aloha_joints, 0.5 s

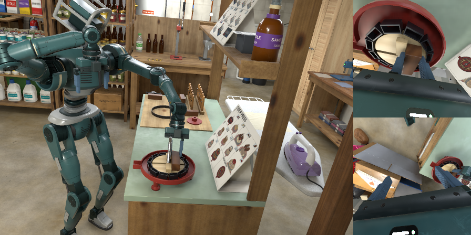R joints 132 54 -100 108 -58 105 -109, 372 -239 409, 0 0 -100, 26 97 0, 110. L joints 85 3 -106 41 -72 53 159, 652 -5 106, 24 -34 -91, 82 58 0, 35. Torso joints 442. Base. Camera 1225 -990 798, -47 78 -41, 83 54 9
[1.486, 0.052, -1.844, 0.710, -1.254, 0.926, 2.767, 0.32, 2.311, 0.938, -1.749, 1.886, -1.021, 1.838, -1.898, 1.00, 0.442, 0.000, 0.000, 0.000]

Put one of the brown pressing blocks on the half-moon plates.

[1.485, 0.053, -1.845, 0.712, -1.255, 0.924, 2.769, 0.46, 2.311, 0.938, -1.749, 1.886, -1.021, 1.839, -1.898, 1.00, 0.441, 0.000, 0.000, 0.000]
